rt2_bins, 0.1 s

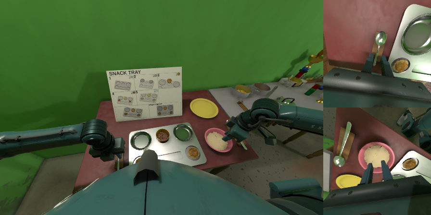R 330 -333 95, 13 6 -99, -71 71 -5, 24. L 302 175 56, 1 0 -100, 7 -100 0, 22. Base. Camera 109 -8 549, 69 -7 -72, -10 -100 0

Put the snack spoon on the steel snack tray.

0 129 115 129 135 121 108 199 128 128 128 128 128 128 205 128 128 128
